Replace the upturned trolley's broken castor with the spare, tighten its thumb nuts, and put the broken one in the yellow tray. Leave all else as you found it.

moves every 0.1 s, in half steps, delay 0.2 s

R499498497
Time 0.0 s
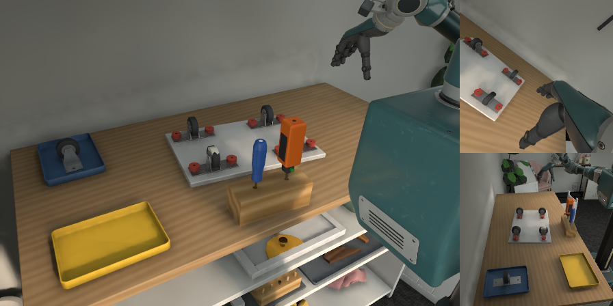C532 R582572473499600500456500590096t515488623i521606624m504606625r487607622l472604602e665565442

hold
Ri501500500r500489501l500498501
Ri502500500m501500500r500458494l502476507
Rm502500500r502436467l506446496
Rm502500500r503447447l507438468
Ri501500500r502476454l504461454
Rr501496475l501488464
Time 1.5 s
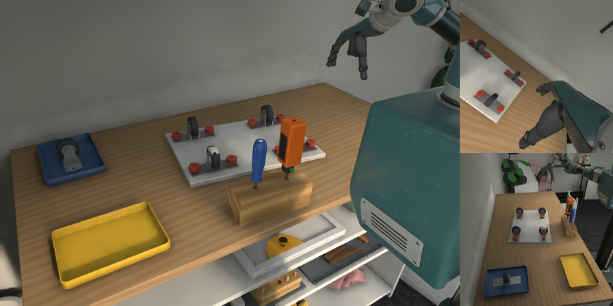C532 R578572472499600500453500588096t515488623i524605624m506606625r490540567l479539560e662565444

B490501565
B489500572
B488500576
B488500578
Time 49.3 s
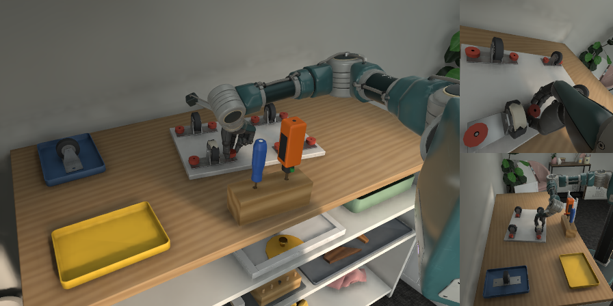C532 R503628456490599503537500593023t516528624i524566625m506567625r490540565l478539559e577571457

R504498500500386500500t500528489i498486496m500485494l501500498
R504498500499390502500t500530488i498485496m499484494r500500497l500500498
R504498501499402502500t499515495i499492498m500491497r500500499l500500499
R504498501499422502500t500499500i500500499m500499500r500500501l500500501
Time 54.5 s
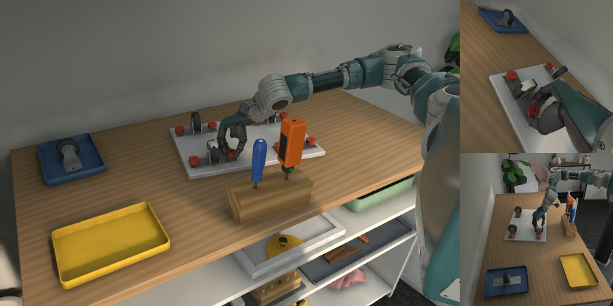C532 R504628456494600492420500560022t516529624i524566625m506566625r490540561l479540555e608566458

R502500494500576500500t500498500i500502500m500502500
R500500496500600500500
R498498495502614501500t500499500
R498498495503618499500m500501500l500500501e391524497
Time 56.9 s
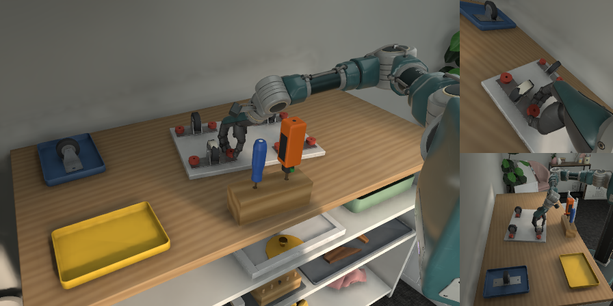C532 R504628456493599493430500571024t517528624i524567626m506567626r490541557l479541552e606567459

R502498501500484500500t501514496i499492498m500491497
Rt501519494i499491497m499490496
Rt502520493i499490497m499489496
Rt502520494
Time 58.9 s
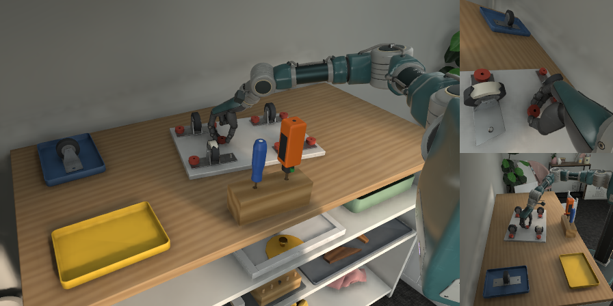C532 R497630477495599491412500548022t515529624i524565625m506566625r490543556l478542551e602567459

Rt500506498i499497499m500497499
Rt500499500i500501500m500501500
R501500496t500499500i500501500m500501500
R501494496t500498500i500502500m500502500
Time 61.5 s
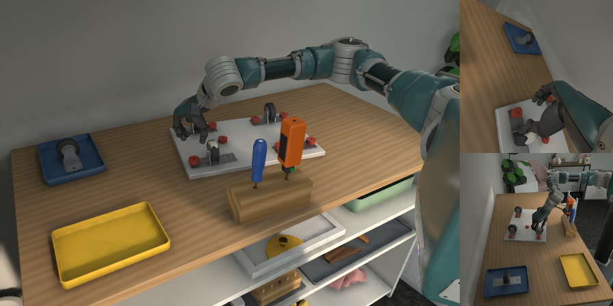C532 R478613448510598518413500549037t515521624i523573625m507573625r490540566l479539560e574563456

R497520497502566501500t501509498i500495499m499495499r500500498l500500498
R497526497500570500500t499496501i500502501m500501501r500500501l500500501
R499526497500568500500
R499526497503562499500
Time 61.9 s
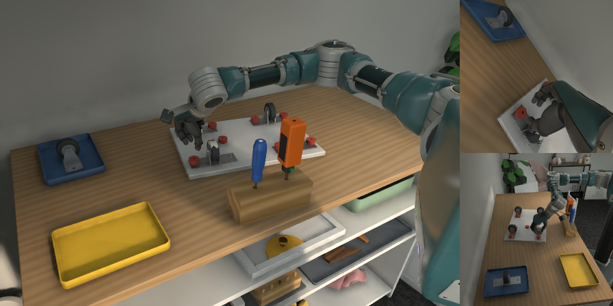C532 R477618447516598512442500581027t516527623i523569625m506570624r490540565l479539558e564564453

R499526497503556499500e449514471
R501530498500546500500t500499500
R501532498500536500500
R503526499501522498500
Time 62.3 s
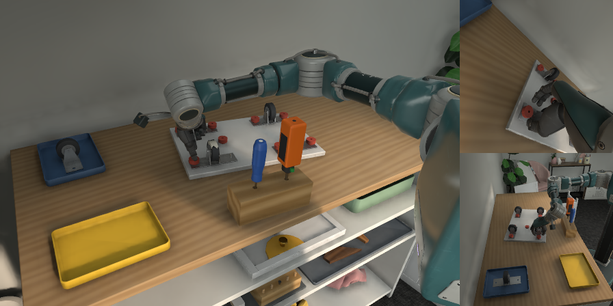C532 R477624447520598503483500599035t515522624i523572626m507572625r490540566l478539560e552568447

R501514498502510501500
R501504498502504501500
R501502498
hold
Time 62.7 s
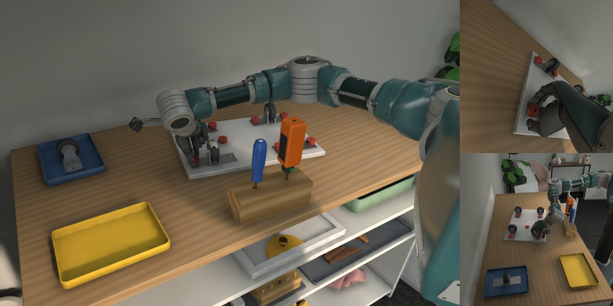C532 R477629447520598501498500600036t515522624i523572626m507572625r490540566l478539560e548571444

R501500496500500500500
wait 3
R503500499i500499500
R503502499t500501500i500498500
R503502499t501507499i500496499m500497499r500500499l500500499
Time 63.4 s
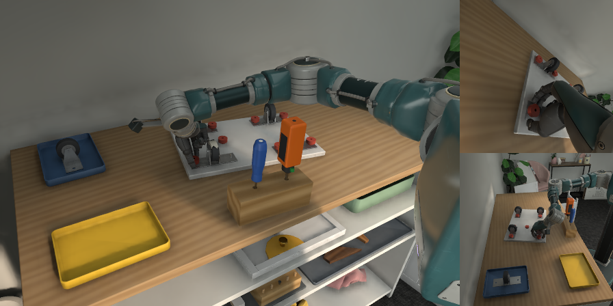C532 R477629447521598501498500600036t515522624i523572626m507572625r490540566l478539560e548571444

R503500499t500502500i500498500m500498500r499500500l501500500
Rt501507499i500495499m500496499r500500499l500500499
Rt500500501i500498500m500499500r500500501l501500500
Rt500506500i500495500m500494500
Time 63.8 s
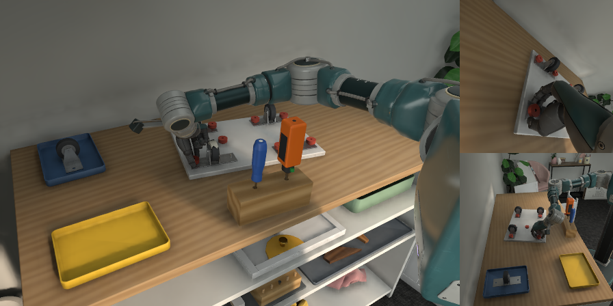C532 R478630447521598501498500600029t515525624i523569625m507570625r490540566l479539559e548572444

Rt499498500i500501500m500496500
hold
Rt501513496i499493498m499496498r500500499l500500499
Rt502525492i499487497m499490496r500500497l500500497
Rt503526492i499487497m499489496
Rt503525491i499487496m500489495r500500497
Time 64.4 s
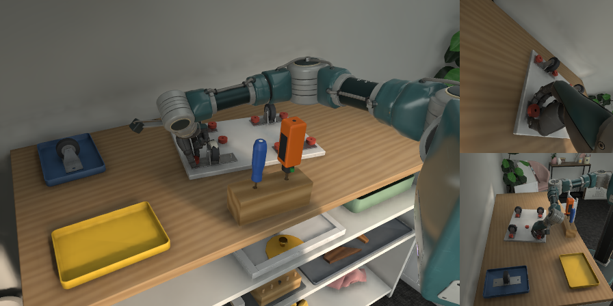C532 R478630447521598501498500600025t515527624i523568625m506567625r490540566l479539559e548572444

Rt503524492i498487496r500500497l501501498
Rl501501498
Rr500500497l501501498
Rr500500497l500500498
R501498498500496500500
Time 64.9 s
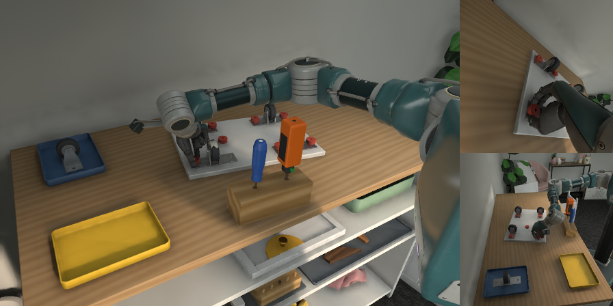C532 R478630447521598501498500600021t515529624i524566625m506566624r490540561l479540555e548572444

R501498496500486500500r500501497l500500498
R501498496500474500500
R501498496500470500500t502526490i498486495m499488495l500501498
R501498496500470500500t501530488i498484495m499487495r499501499
R499500497500474500500t500533486i498482494m500486494
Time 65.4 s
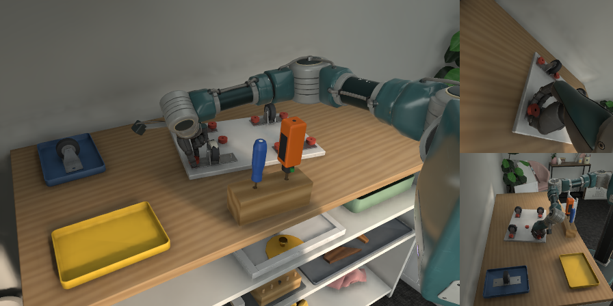C532 R478630447521598502488500599021t517530624i524566625m506566624r490541558l479540553e550571446

R499500497500476500500t500534485i497481494m500486494r500501499l500501499
R499500497500476500500t499534485r500501499
R499500497500474500500t497533485i497480493
R499500497500474500500e520492510
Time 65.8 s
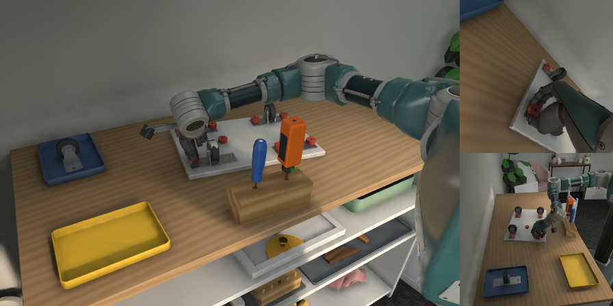C532 R478630447520598506469500595020t520530624i524567625m505565624r490541557l478541551e554571448

R499500497500474500500
R500500496501474503500t494532485r500501500
R500500496501472503500
R500500496500466500500
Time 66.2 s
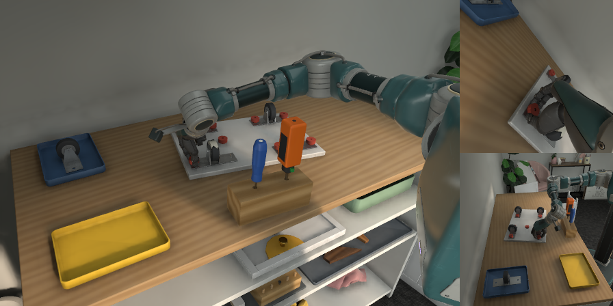C532 R478630447519598510453501588020t521531624i523567625m504564624r490542556l478542551e558569450

R500500496500462500500t493529487i499482494m502488494
R501500496500460500500t493524491i499486496m502490496
R503498499500464500500t498519494i499490497m501492497r500501499
R504498500500474500500t501510497i499496499m500496499
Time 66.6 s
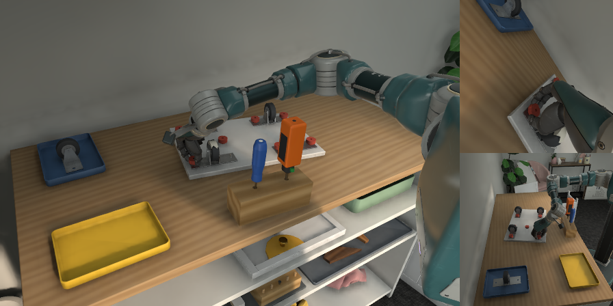C532 R478630447515598514434500575020t513530623i524565625m505566625r490543556l478542551e564569453

R504498500500486500500t503510498i499498499m500497499
Rt503510498
Rt502513497i498495499m500493498
Rt503519494i498491498m500490497
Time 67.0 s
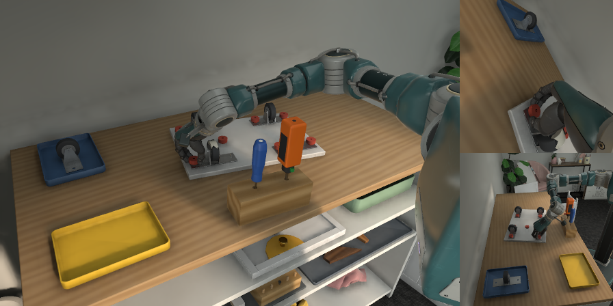C532 R478630447512598517420499560022t511529624i524565625m506567625r490544555l478542551e569569455

Rt503521493i498490497m500489496
R503500499500492500500t503518494i498491497m500492497e507494503
R503498499498454499500t503514496i498494498m500495498e536486512
R505498498499418497500t502510497i499496499m500497499
R507496499500422500500t500504499i500498500m500499500
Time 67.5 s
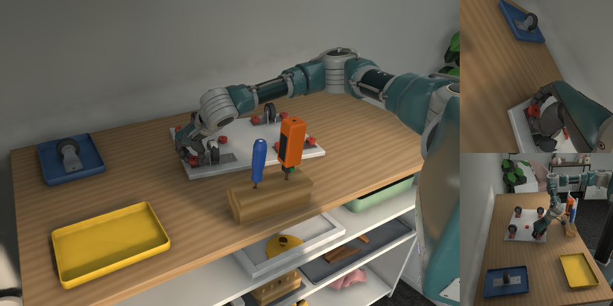C532 R478630447512598517418499558022t512529624i524565625m507567625r490544555l478542551e570568455

R504498500499448502500t498500500i500499500m500501500
R501498498499494502500t498498500i500499500
R499498497500540500500t498498500i500501500m500502500
R497500497501578498500t499498500m500502500
